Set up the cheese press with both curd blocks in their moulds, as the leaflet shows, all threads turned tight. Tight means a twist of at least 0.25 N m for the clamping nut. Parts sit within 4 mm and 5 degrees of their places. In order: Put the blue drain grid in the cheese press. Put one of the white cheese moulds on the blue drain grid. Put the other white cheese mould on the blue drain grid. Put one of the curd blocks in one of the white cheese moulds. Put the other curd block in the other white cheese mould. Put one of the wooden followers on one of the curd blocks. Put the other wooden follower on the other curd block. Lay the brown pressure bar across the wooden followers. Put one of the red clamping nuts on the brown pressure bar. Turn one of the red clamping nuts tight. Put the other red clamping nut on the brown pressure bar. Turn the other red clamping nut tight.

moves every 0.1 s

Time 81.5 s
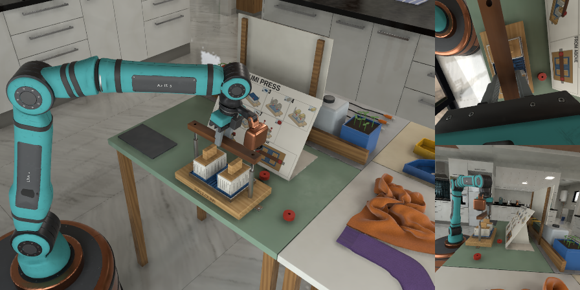C535 R506677507485598514569500573033

R498505500
R498510500
R498517500
R499523500
R499523500
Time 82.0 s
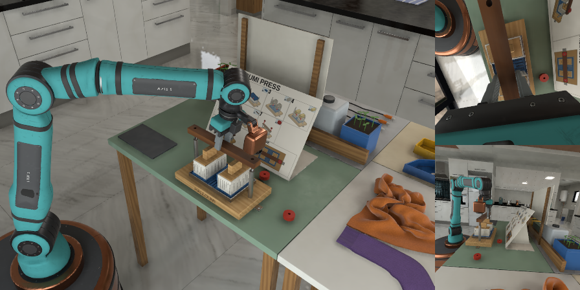C535 R506682507485598514569500573033

R499519500
R498512501
hold
R498501501
hold
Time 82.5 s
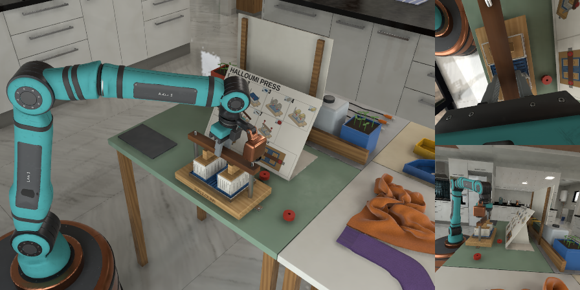C535 R506688507485598514569500573033

hold
R499499500500500500513
hold
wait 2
R499495500
R499488500
